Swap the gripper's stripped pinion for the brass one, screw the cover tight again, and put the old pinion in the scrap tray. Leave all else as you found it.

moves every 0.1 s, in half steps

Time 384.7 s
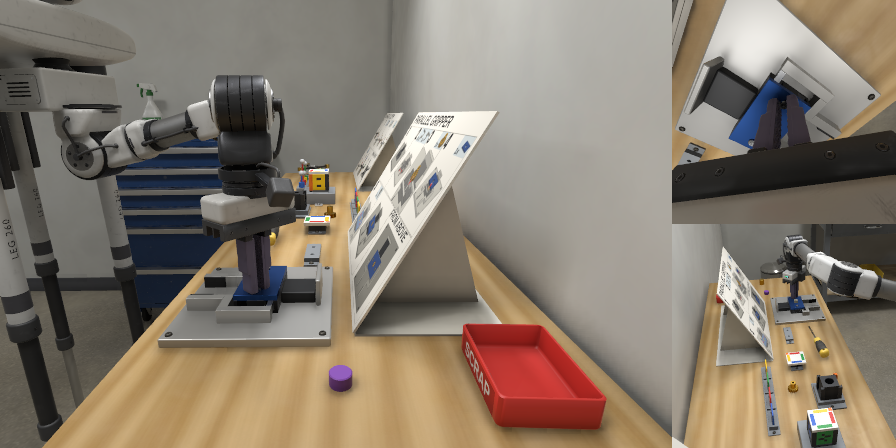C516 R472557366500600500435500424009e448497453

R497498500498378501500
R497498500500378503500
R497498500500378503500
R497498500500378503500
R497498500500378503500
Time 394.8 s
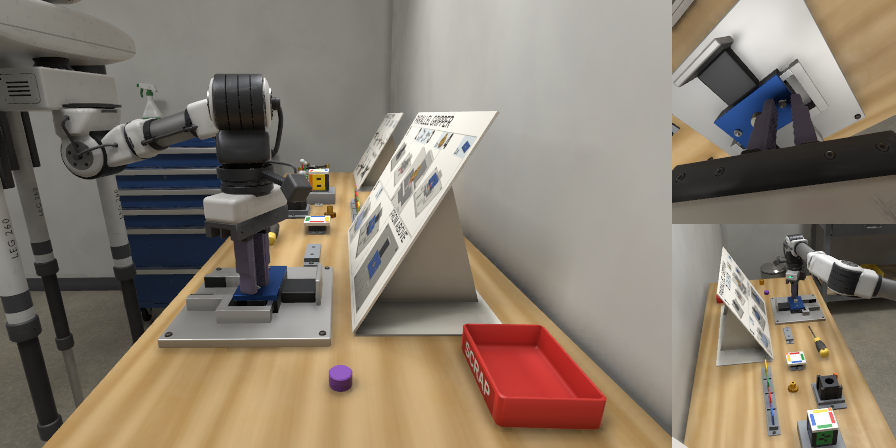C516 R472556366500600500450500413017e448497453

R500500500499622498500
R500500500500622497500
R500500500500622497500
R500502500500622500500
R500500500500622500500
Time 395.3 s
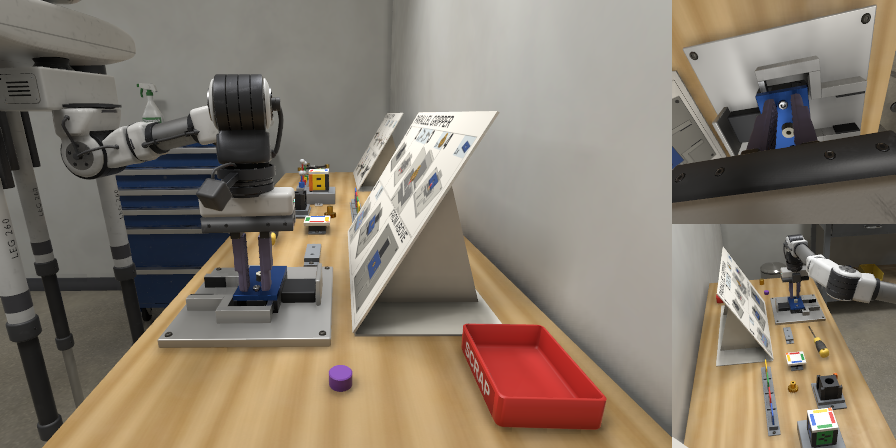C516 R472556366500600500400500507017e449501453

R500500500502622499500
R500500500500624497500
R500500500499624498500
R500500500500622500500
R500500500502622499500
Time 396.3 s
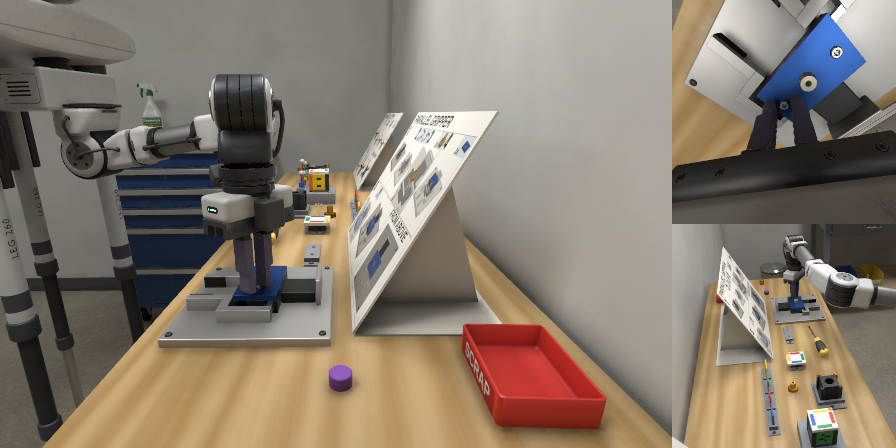C516 R472556366500600500567500574017e450506453

R500500500500544500500
hold
hold
R500500500500498500483
hold
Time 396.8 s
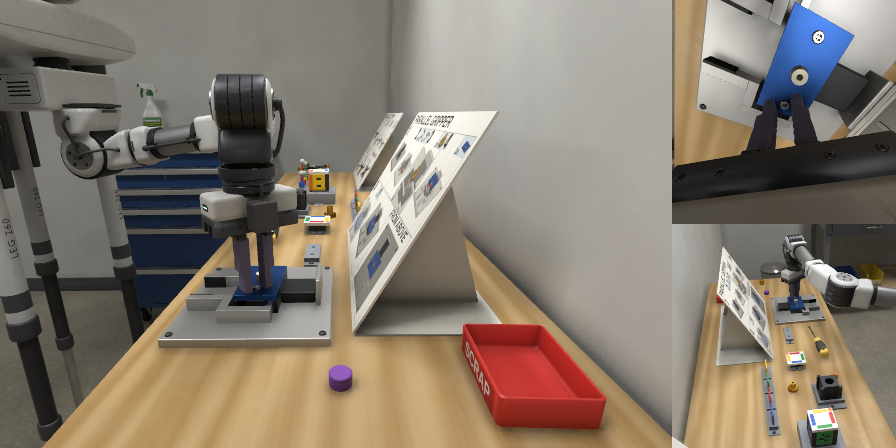C516 R472556366500600500580500560017e450507453

hold
hold
hold
hold
hold
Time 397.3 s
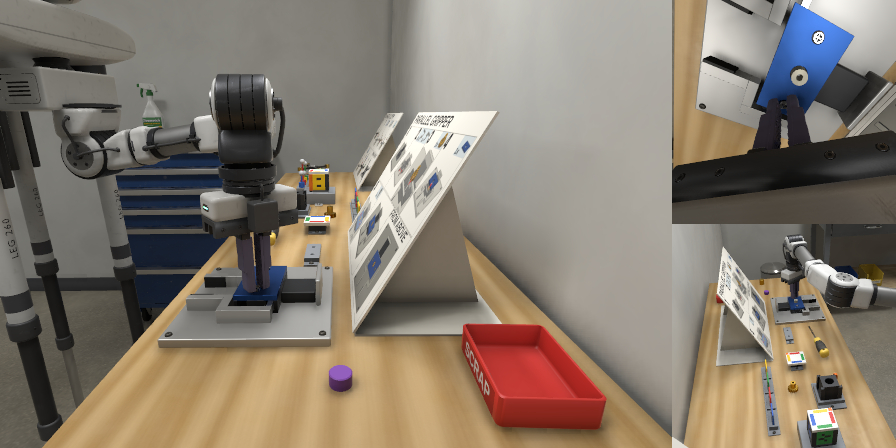C516 R472556366500600500580500561009e450507453

R499500498500470500500
R499500498500422500500
R500500500500388500500
R500500500501380502500
R500500500500378503500
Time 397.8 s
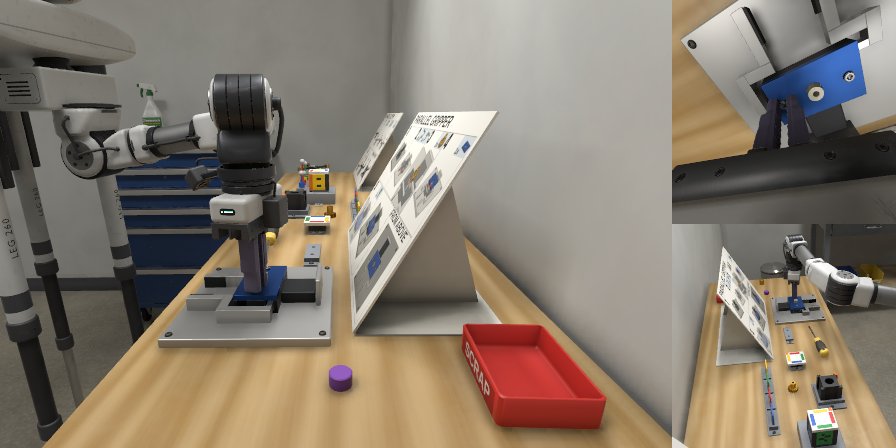C516 R472556366500600500511500599009e450505453

R500500500498378501500
R500500500498378501500
R500500500498378501500
R500500500500378503500
R500500500501378502500
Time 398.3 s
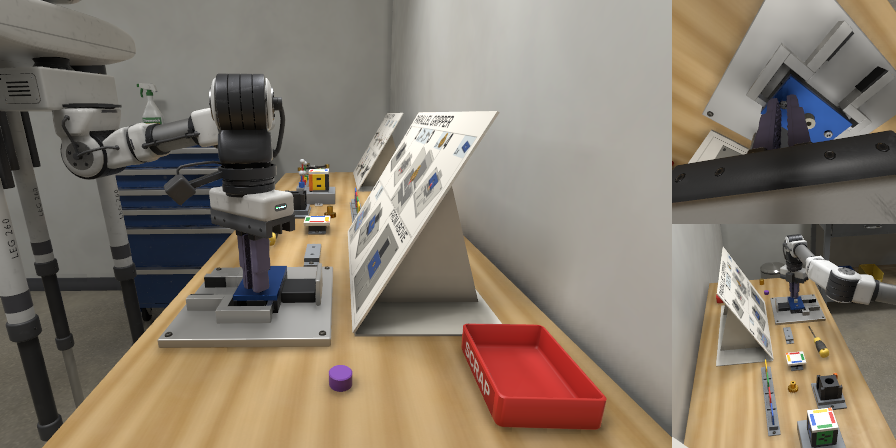C516 R472556366500600500416500554009e449502453

R500500500501378502500
R498500501500376500500
R497500500500376500500
R497500500501378502500e497492500
R497500500500378503500
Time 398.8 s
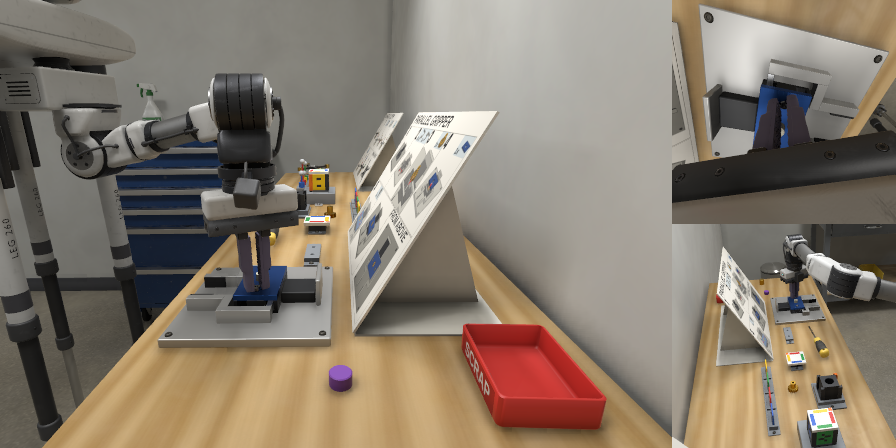C516 R473556366500600500415501447009e449499453

R497500500500378503500
R497500500500378503500
R497500500500378503500
R497500500500378503500
R497500500500378503500
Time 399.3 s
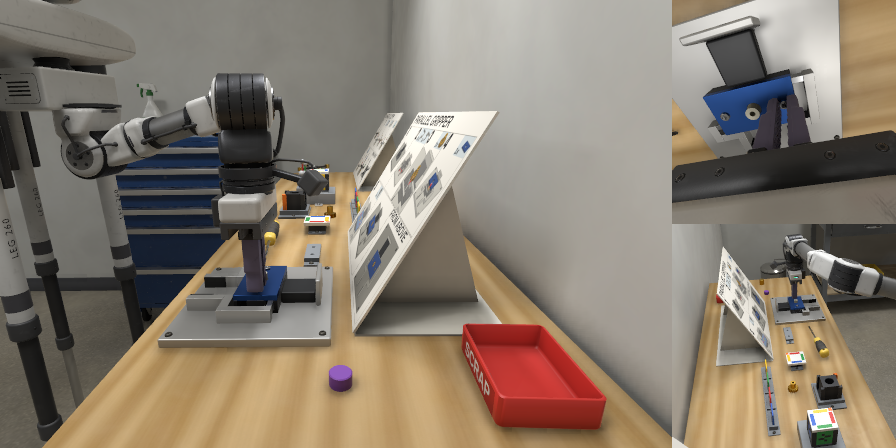C516 R473556366500600500510500401009e447495453

R496500498500378503500
R496500498501378502500
R496500498501380502500
R496500498498380501500
R496500498498410501500
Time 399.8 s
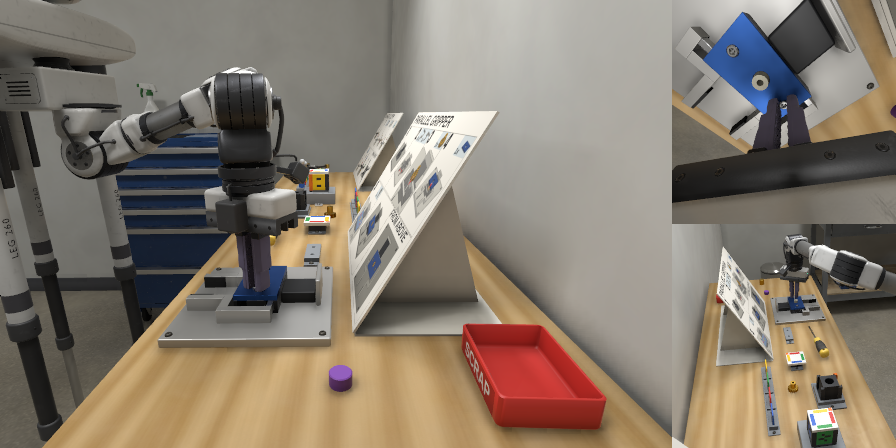C516 R473556366501600500593499463009e446490452

R497500497500456503500
hold
hold
R500500500500500500500
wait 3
R500500500500502500510
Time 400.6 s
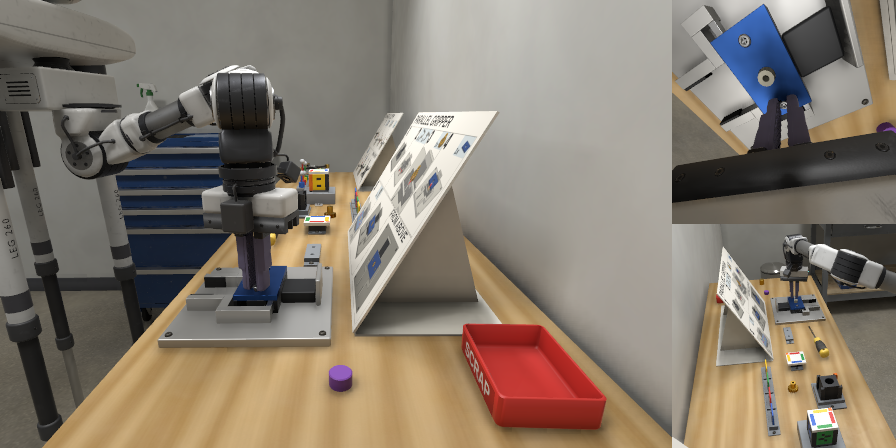C516 R473556366500600500596500474009e445489452

R500500500500500500508
R500500500500500500500
hold
hold
hold
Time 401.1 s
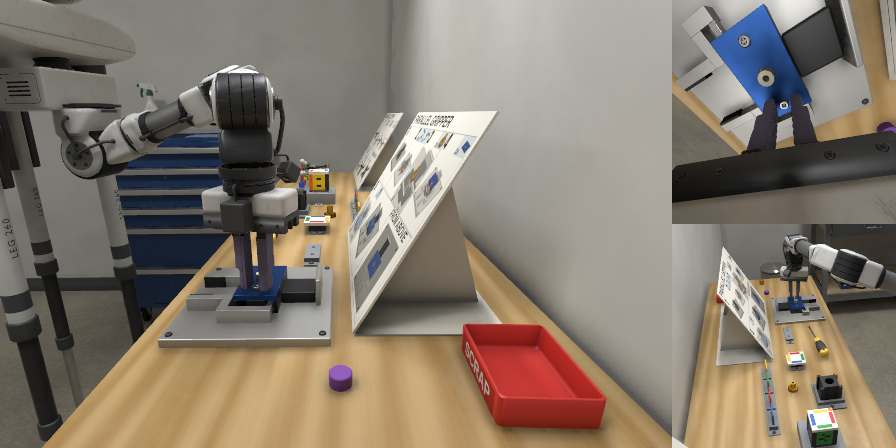C516 R473556366500600500596500473017e445489452

R500500500500506500500
R499500498500546500500
R497500497499592498500
R499500498499616498500
R500500500500622500500
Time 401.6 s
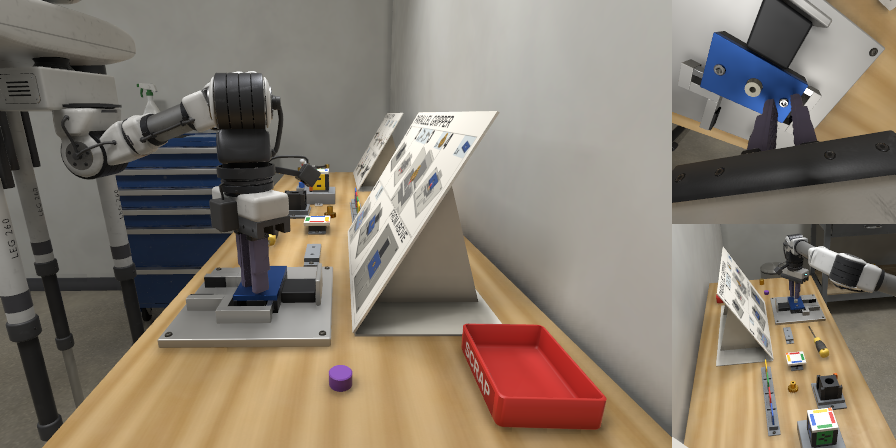C516 R472556366500600500559500420017e446492452

R501500502500622500500
R500500500499622498500
R500500500499622498500
R500500500500622497500
R500502500500622497500
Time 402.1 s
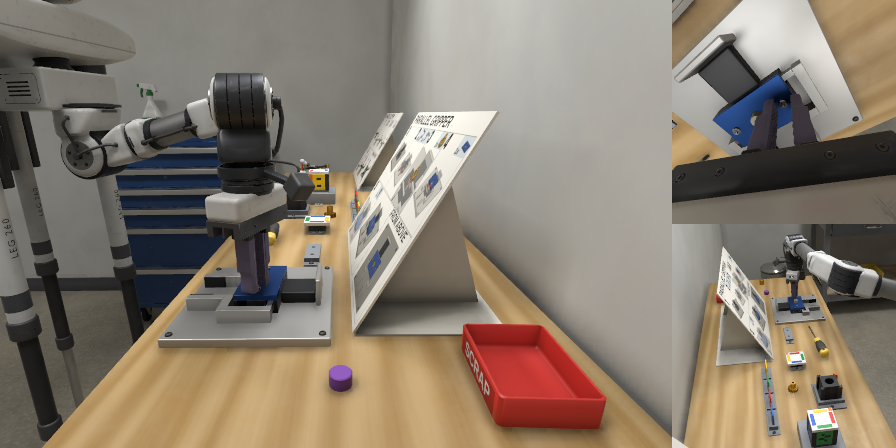C516 R472556366500600500454500411017e448497453

R500500500500622500500
R500500500500622500500
R500502500499622498500
R500500500500622497500
R500500500502622499500
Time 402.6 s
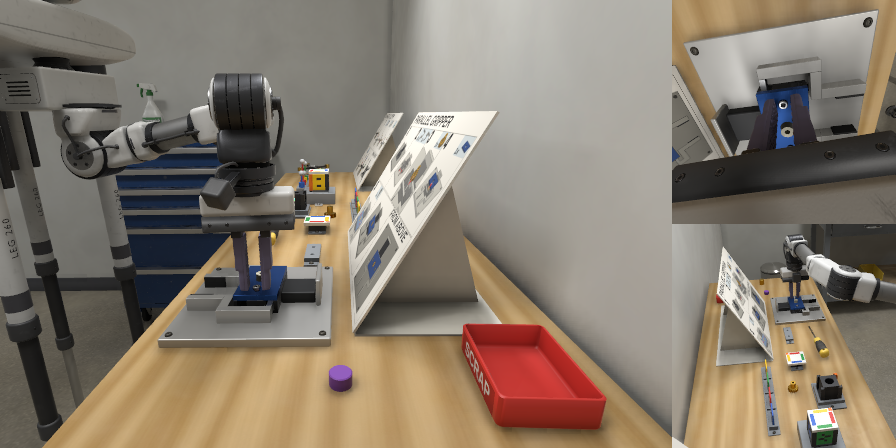C516 R472556366500600500400500491017e449501453

R500500500500622500500
R500500500500622500500
R500500500499622498500
R500500500499622498500
R501502502502622499500
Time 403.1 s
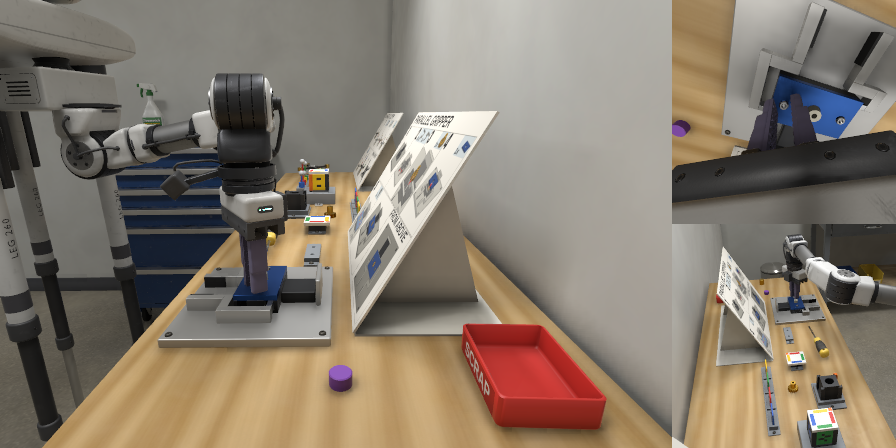C516 R472556366500600500458500591017e450504453

R500502500502622499500
R499500498499622498500
R500500500499622498500
R501500502502622499500
R500500500502618499500
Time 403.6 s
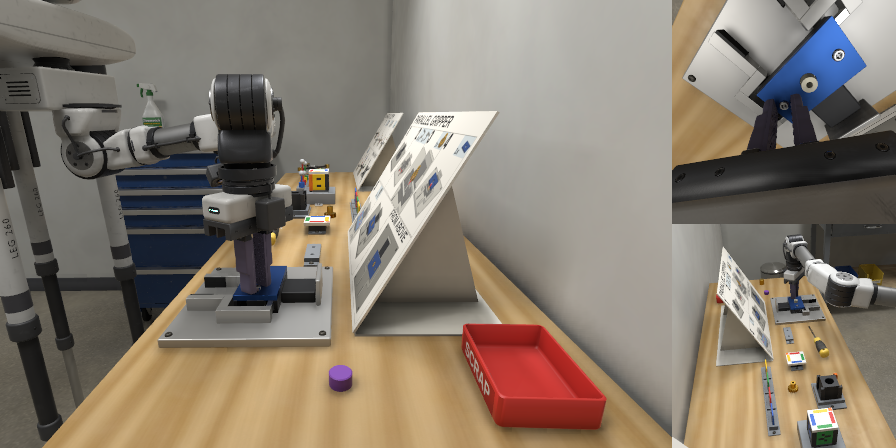C516 R472556366500600500563500578017e450506453

R500500500500578500500
R500500500500532500500
hold
hold
R500500500500498500483
hold
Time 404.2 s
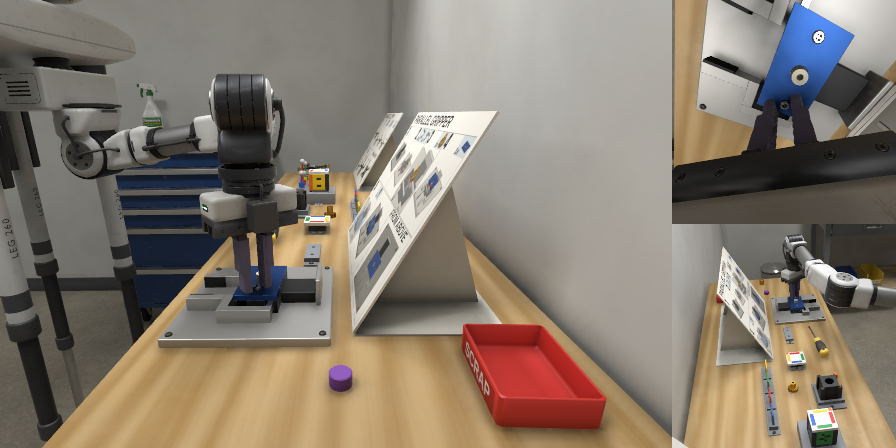C516 R472556366500600500580500560017e450507453

hold
hold
hold
hold
R500500500500496500500
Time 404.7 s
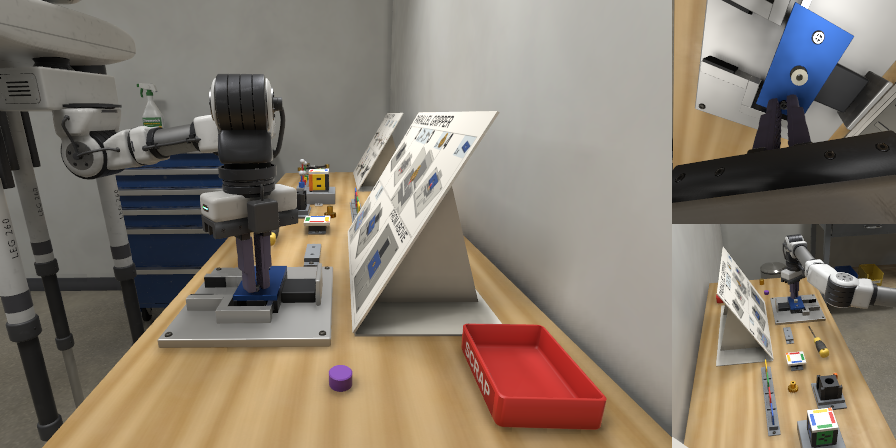C516 R472556366500600500579500561009e450507453

R500500500500456500500
R499500498500408500500
R499500498498384501500
R499500498498380501500
R500500500498378501500
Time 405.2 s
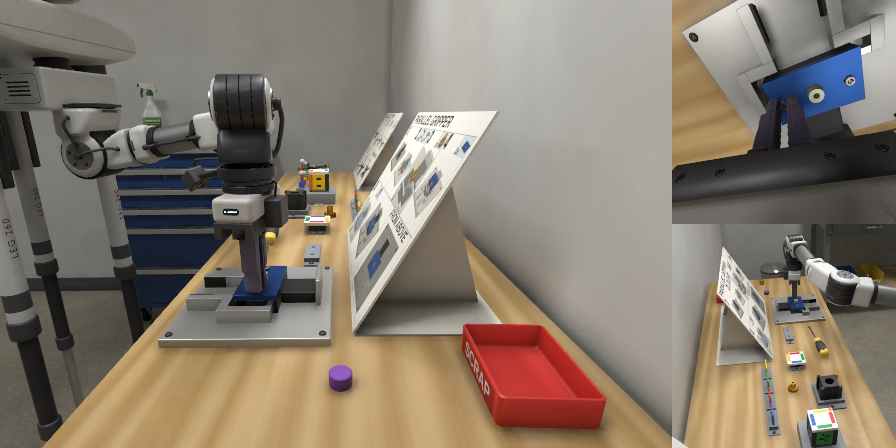C516 R472556366500600500504500600009e450505453

R500500500500378503500
R500500500500378503500
R500500500500378500500
R500500500500378500500
R500500500500378503500
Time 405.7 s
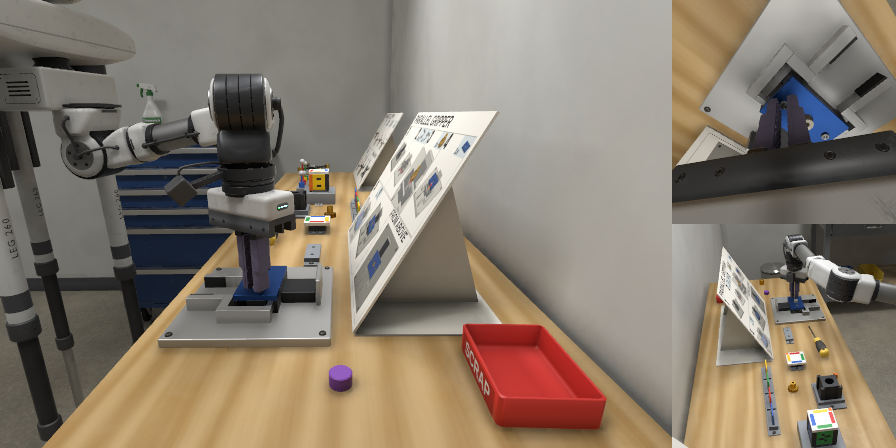C516 R472556366500600500412500548009e449502453

R499500498500378503500
R499500498501376502500
R497500500500376500500
R497500500500378500500
R497500500500378503500e499494498
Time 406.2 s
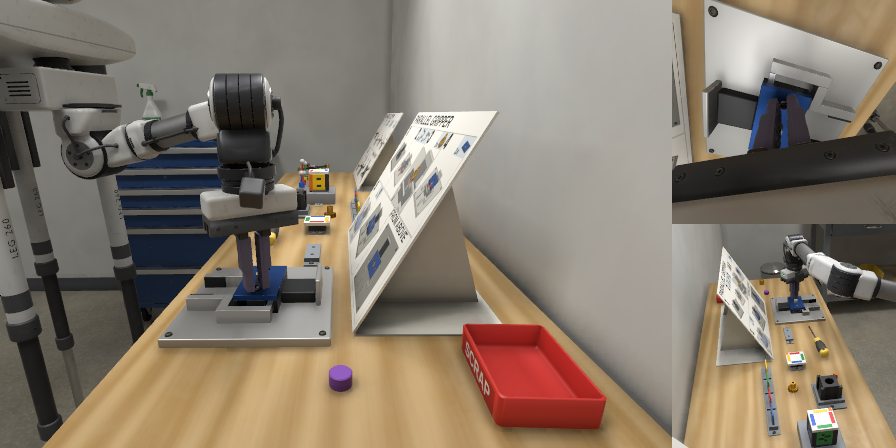C516 R473556366501600500419501442009e448498453

R497500500500378503500
R497500500500378503500
R497500500500378503500
R497500500500378503500
R497500500500378503500
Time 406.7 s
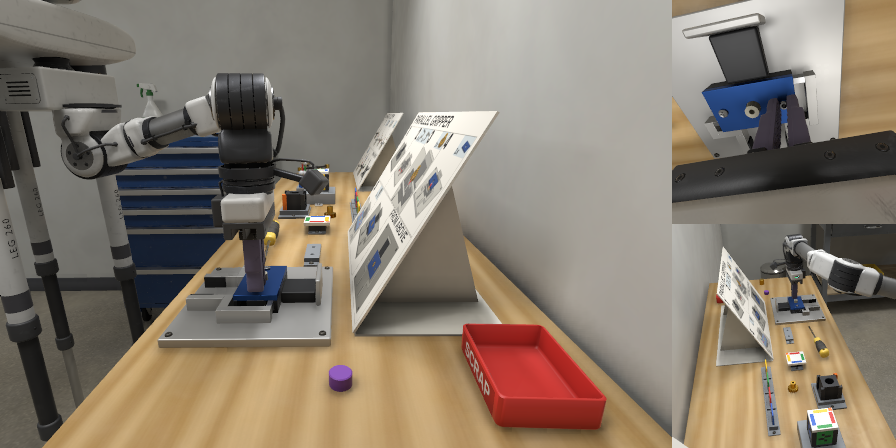C516 R473556366500600500517500401009e447495453

R496500498500378503500
R496500498501378502500
R496500498501378502500
R497500497498384501500
R497500497498424501500
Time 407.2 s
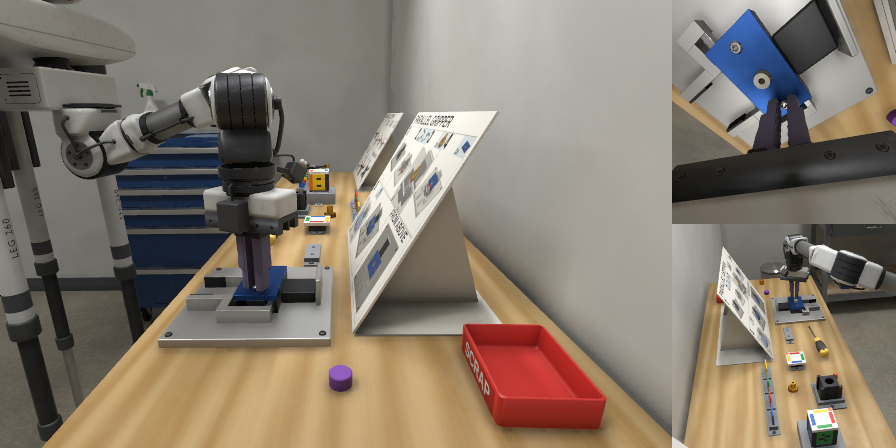C516 R473556366500600500595500467009e446490452

R497500497498470501500
hold
hold
R500500500500500500500
hold
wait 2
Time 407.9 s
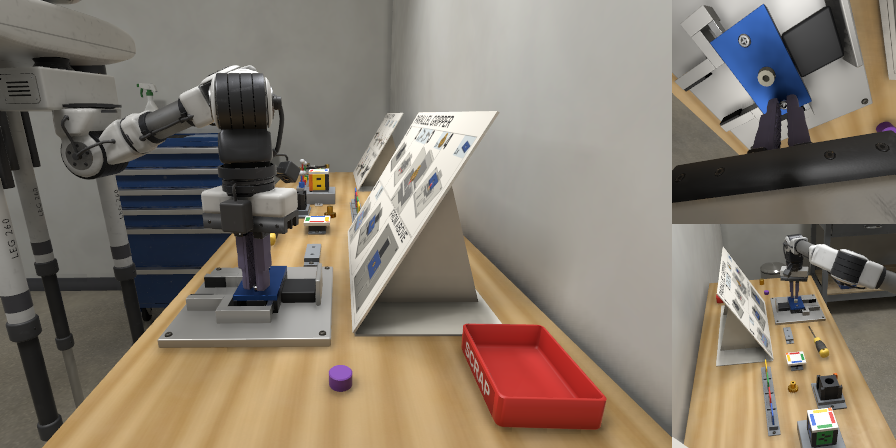C516 R473556366500600500596500473009e445489452

R499500498500500500510
R500500500500500500508
hold
hold
R500500500500502500500
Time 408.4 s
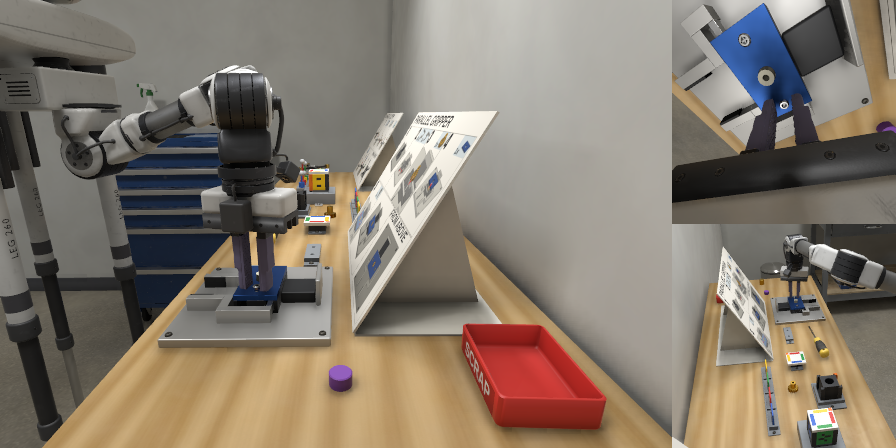C516 R473556366500600500596500473017e445489452

R499500498500536500500
R499500498500584500500
R499500498500614500500
R500500500500622500500
R500500500499622498500
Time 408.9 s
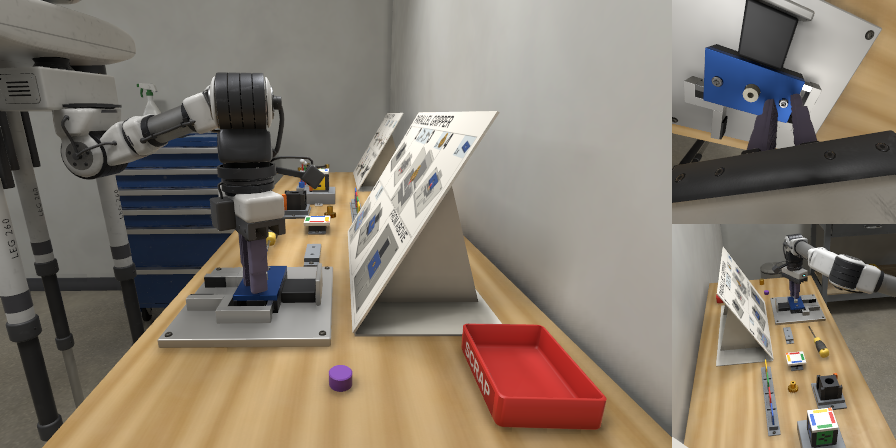C516 R472556366500600500544500410017e447493452

R500500500499622498500
R500500500500622497500
R500500500500622497500
R500502500500622500500
R501502502500622500500
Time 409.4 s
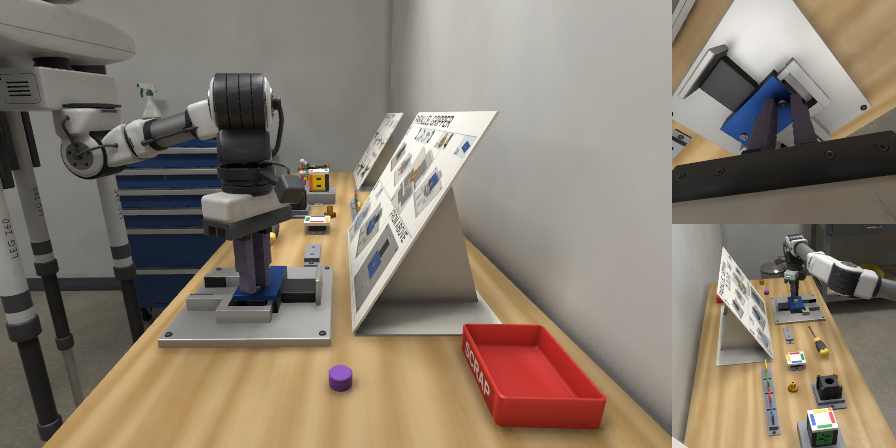C516 R472556366500600500439500421017e448497453

R500500500499622498500
R500500500500622497500
R500500500502622499500
R500502500500622500500
R500500500500622500500
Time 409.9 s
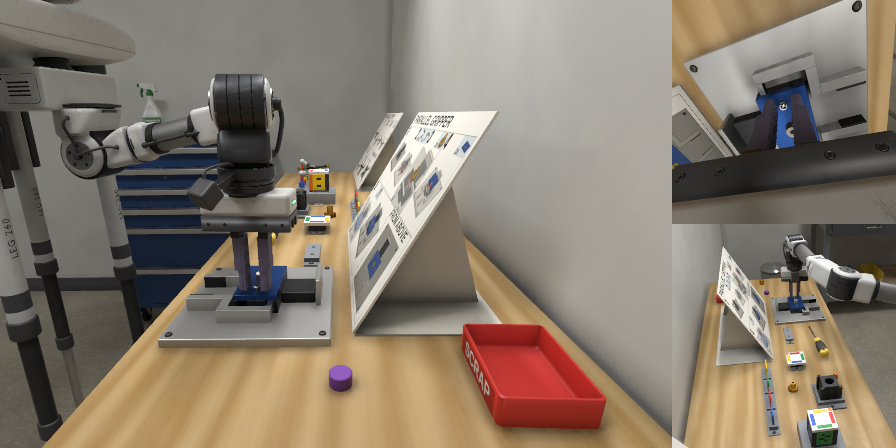C516 R472556366500600500402500520017e449501453

R500500500499622498500
R500500500499624498500
R500500500500624497500
R500500500502622499500
R500500500502622499500
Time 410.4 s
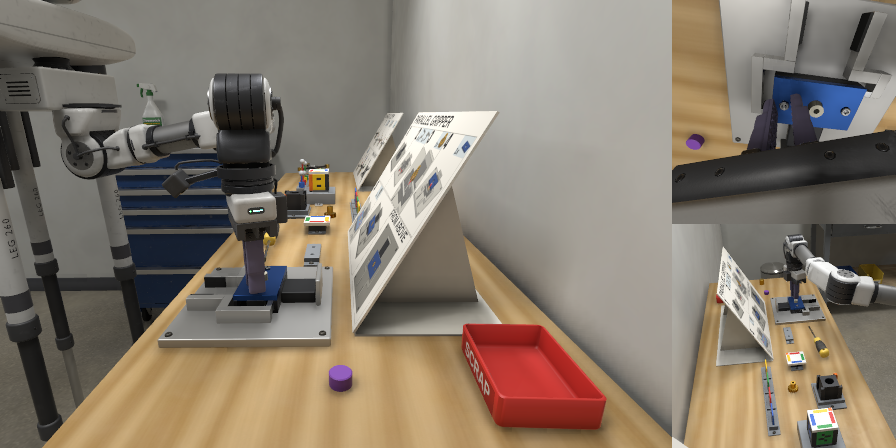C516 R472556366500600500475500597017e450504453

R500500500500622500500
R500500500500622500500
R500502500499622498500
R500502500499620498500
R500500500500586497500
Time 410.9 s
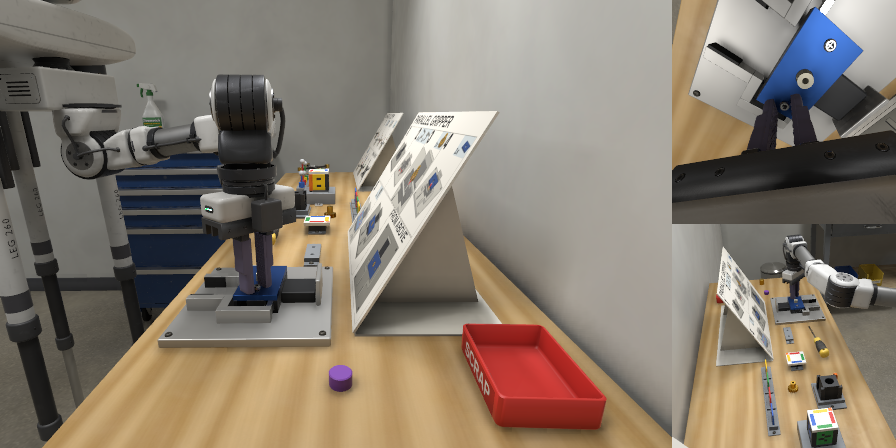C516 R472556366500600499568501573017e450507453

R500498500502540499500
R500500500
hold
R500500500500498500483
hold
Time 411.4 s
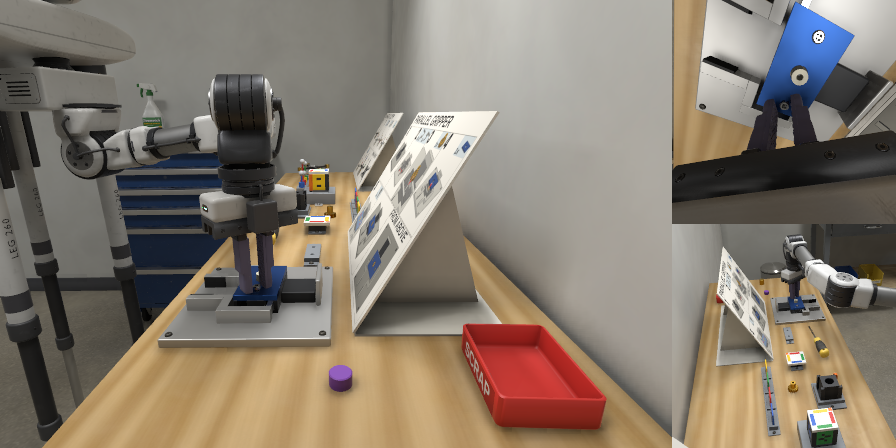C516 R472556366500600500580500561017e450507453

hold
hold
hold
R499500498500466500500
R499500498498416501500
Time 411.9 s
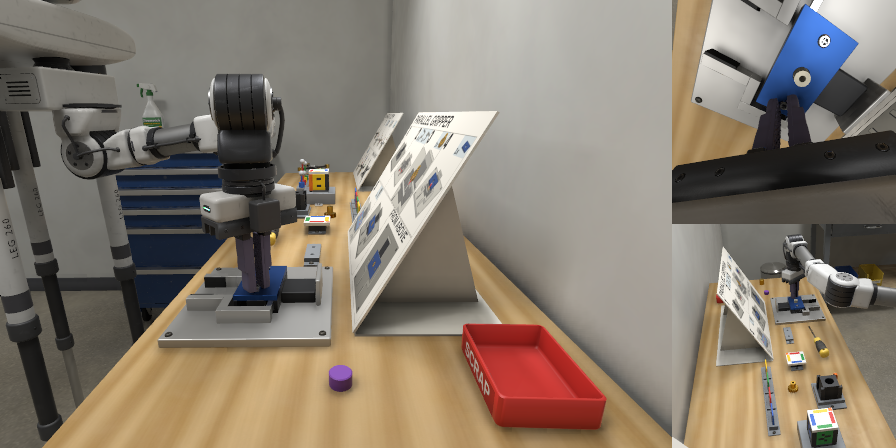C516 R472556366500600500574500568009e450507453

R499500498498386501500
R500500500500378503500
R500500500500378503500
R500500500500378503500
R499500498500378500500
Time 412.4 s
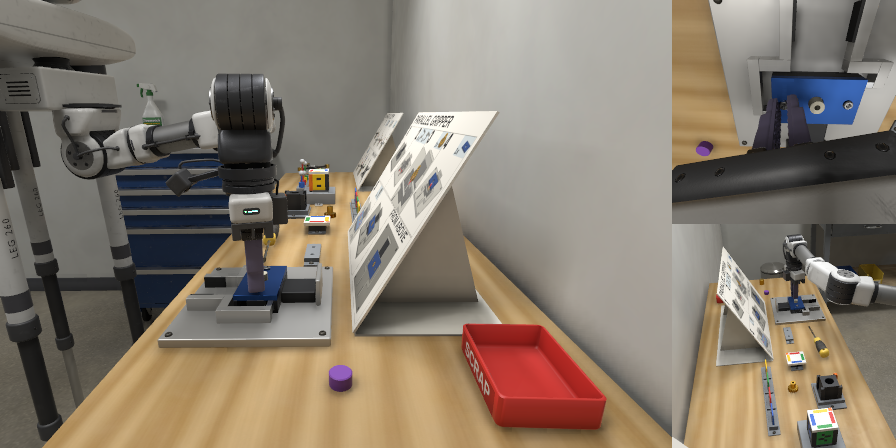C516 R472556366500600500465500594009e450504453

R500500500500378500500
R500500500498378501500
R500498500500378503500
R499498498500378503500
R499498498501378502500
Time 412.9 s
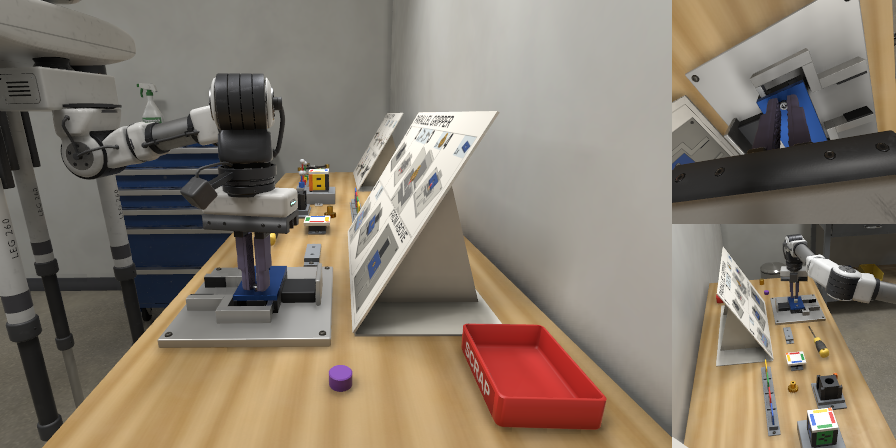C516 R472556366500600500402500520009e449501453

R497498500500378500500
R497498500498378501500
R497498500500378503500e498494501
R497498500500378503500
R497498500500378503500
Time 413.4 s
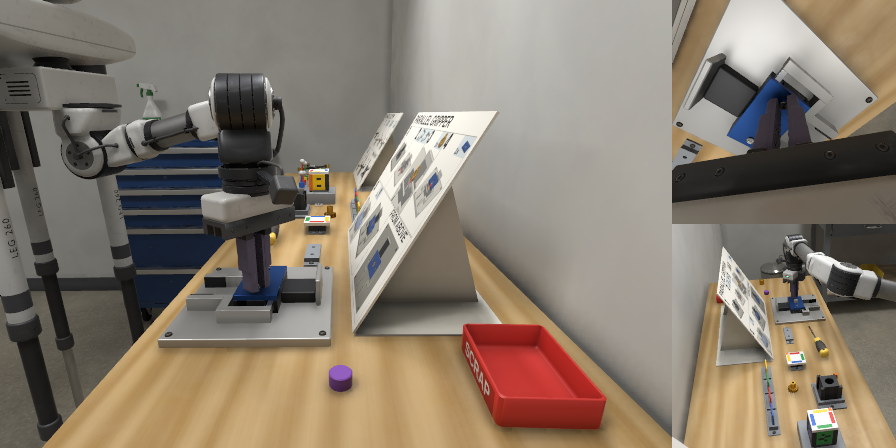C516 R473556366500600500448500415009e448498453

R497498500500378503500
R497498500500378503500
R497498500501378502500
R499498498501378502500
R497498497498378501500
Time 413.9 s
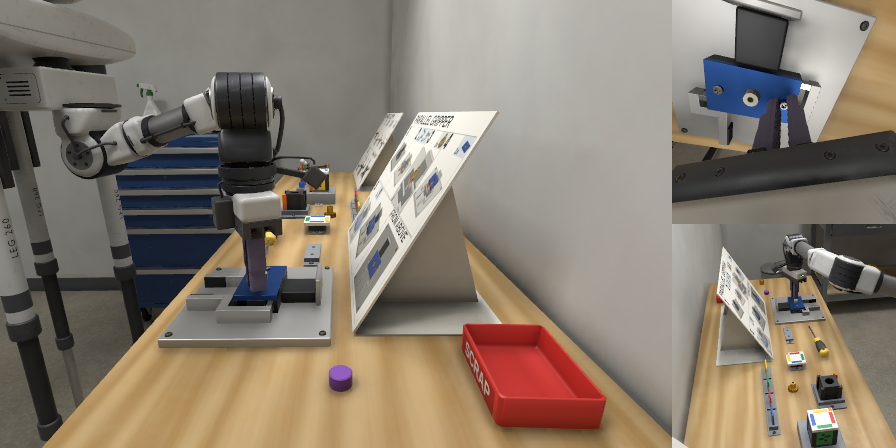C516 R473556366500600500554500416009e447493452

R497500500498378501500
R497500500500380503500
R497500497501414502500
R497500497500460500500
hold
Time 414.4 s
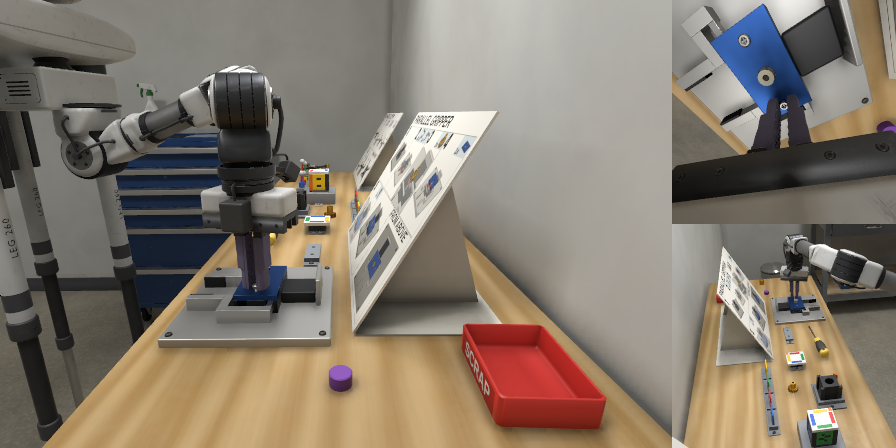C516 R473556366500600501596500473009e445489452

hold
R500500500500500500500
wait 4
R499500498500500500511
hold
hold
hold
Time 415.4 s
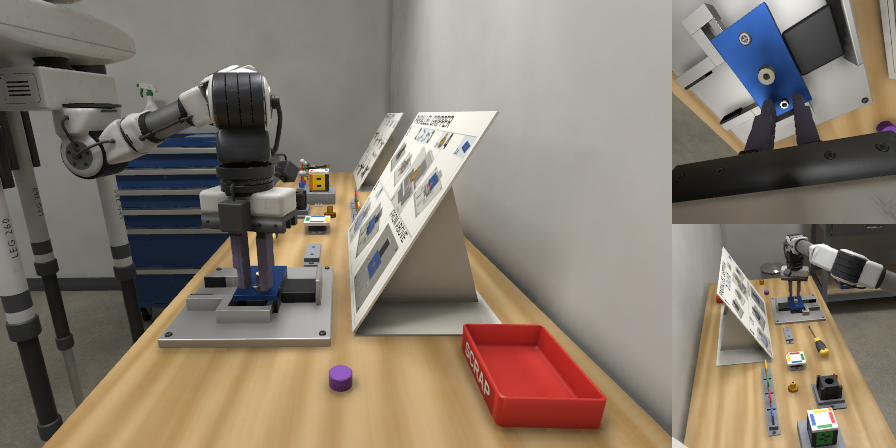C516 R472556366501600500596499474020e445489452

R500496500498524501500
R500490500498566501500
R500484500500596500500
R500484500502608499500
R500486503502610499500
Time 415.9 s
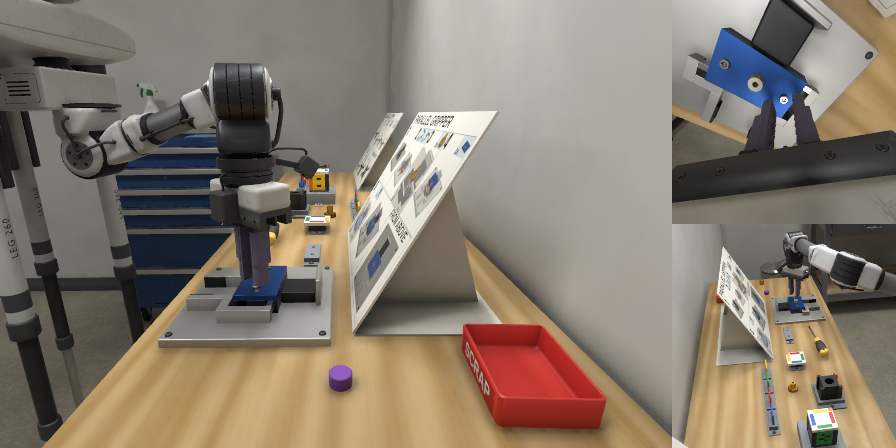C516 R472553366500600500564500423020e446491452

R501488504500608500500
R501490507499608498500
R500496513499608498500
R500500518500608500500
R501500520500608500500
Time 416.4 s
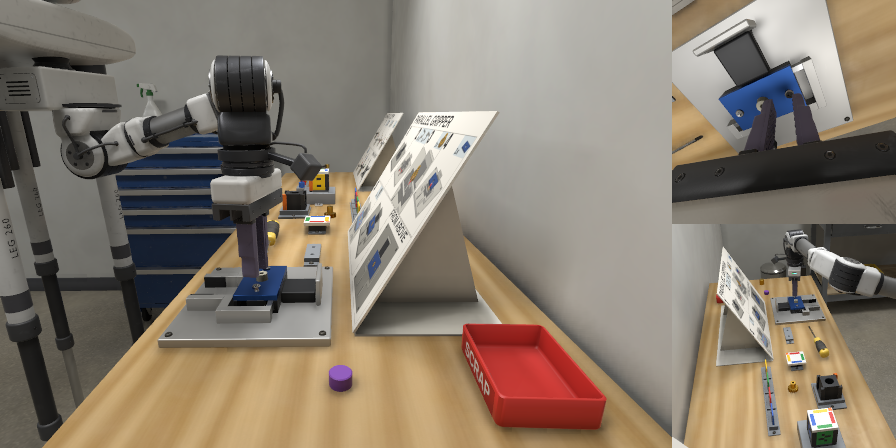C516 R472551368500600500471500404020e448494455

R500500521500610497500
R498500520500610497500
R501500520500608500500
R502500517500608500500
R501502520500608500500
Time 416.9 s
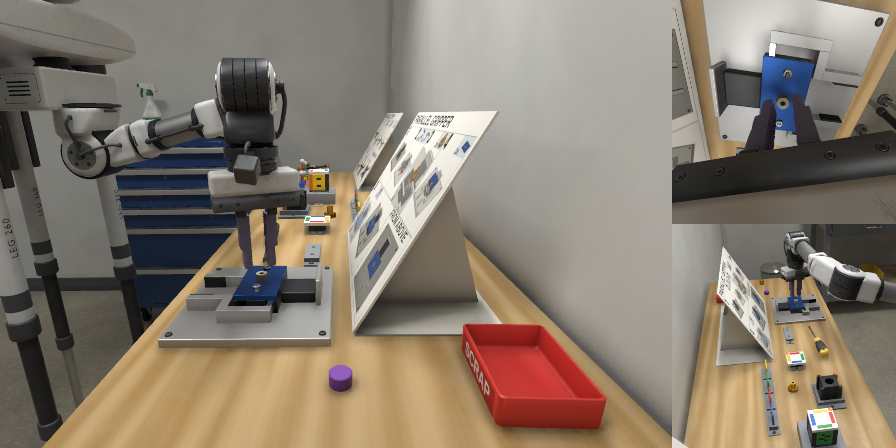C516 R472551373500600500407500463020e449498461

R498500520502608499500
R500500518502608499500
R501500520500610500500
R501500520500610500500
R500500518499608498500
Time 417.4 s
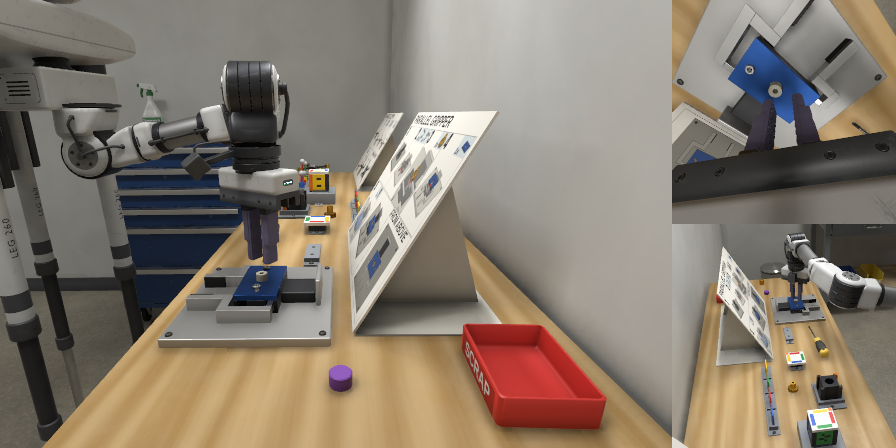C516 R472551379500600500425500566020e450501466

R500500518499608498500
R501500520502608499500
R500504518502608499500
R499508514502608499500
R499514508500608500500
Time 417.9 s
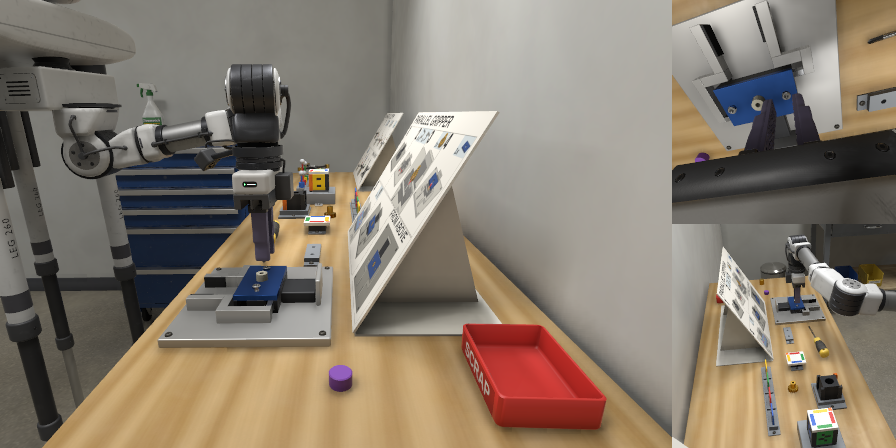C516 R472552383500600500513500599020e451504471

R500520503500608500500
R501522502502598499500
R500520500500580497500
R500514500500552500500
R500506500500524500500
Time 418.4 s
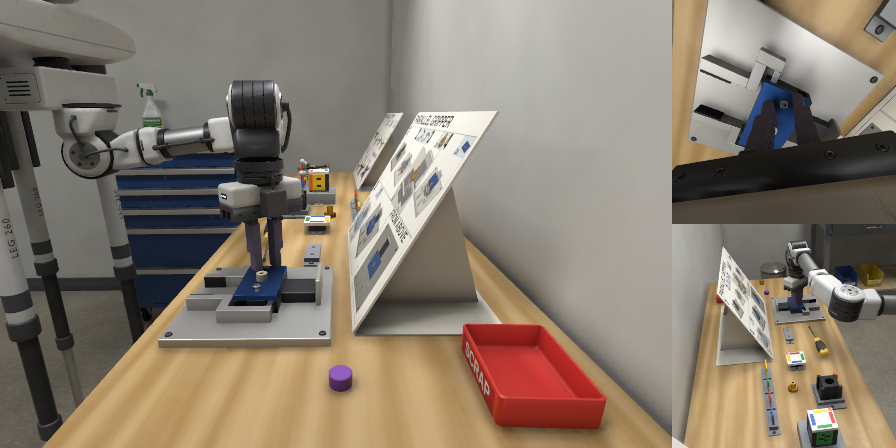C516 R472557384500600500579500561020e452509471

hold
hold
hold
R500500500500498500480
hold
hold
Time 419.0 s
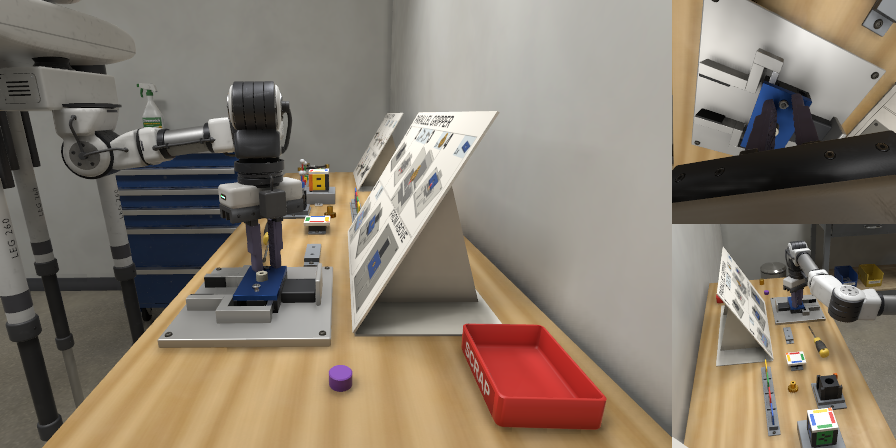C516 R472557384500600500580500559012e452509471

hold
hold
hold
R500500500500474500500
R500500500500426500500
R500500500498392501500
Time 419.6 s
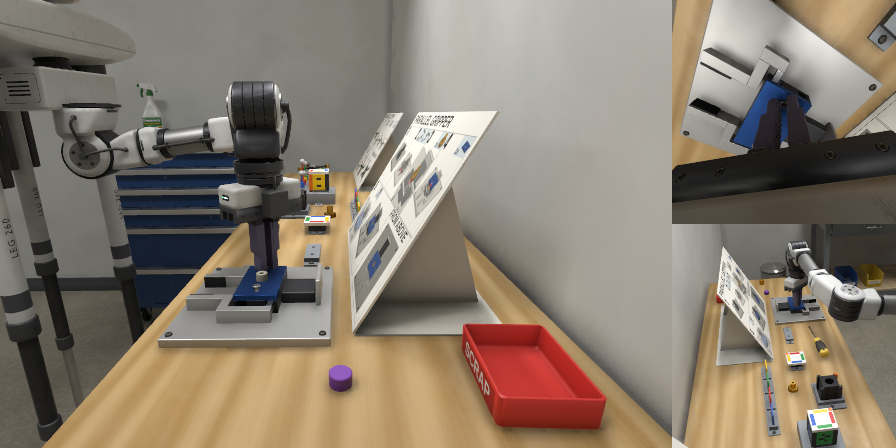C516 R472557384500600500564500577009e451508471

R500500500500380503500
R500500500500378503500e500496497
R500500500498378501500
R500498500500378500500
R500498500500378500500
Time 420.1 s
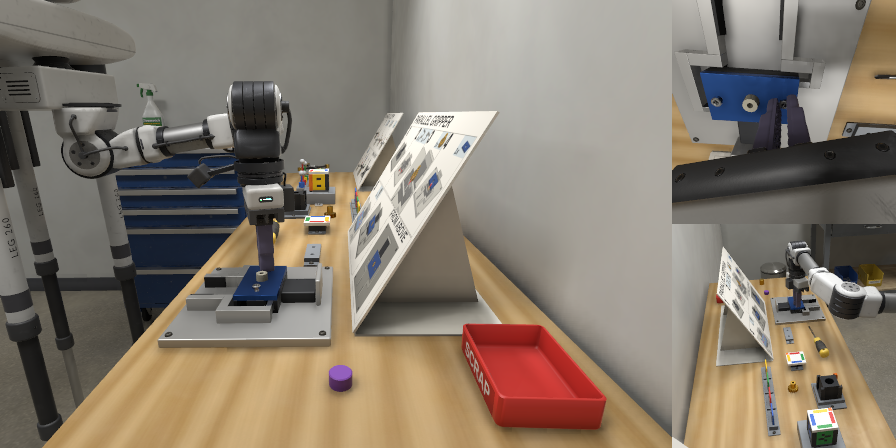C516 R472557384500600500460500592009e451506471

R500498500498378501500
R500498500498378501500
R500498500498376501500
R502498499501376502500
R502498499500378503500
